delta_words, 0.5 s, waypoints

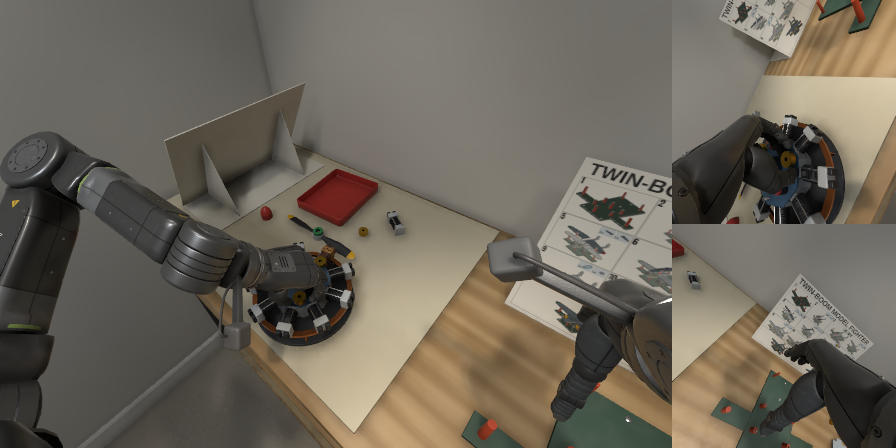R 221 324 130, 0 100 0, 67 0 74, 96, tips 15 -12 123, 21 106 124, 4 106 125, -13 107 122, -28 104 102. L -102 460 309, -9 97 22, -93 -1 -35, 28, tips 15 -25 125, 24 -68 125, 6 -68 125, -10 -40 65, -21 -39 60. Base. Camera 1398, -5 68 73, 100 8 0

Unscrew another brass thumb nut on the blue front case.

R away 1 tipaway 0 L left 1 tipnear 1 cw 51 tipleft 3 close 9t500494500i500505500m500505500r500500500l501500500 B500500500
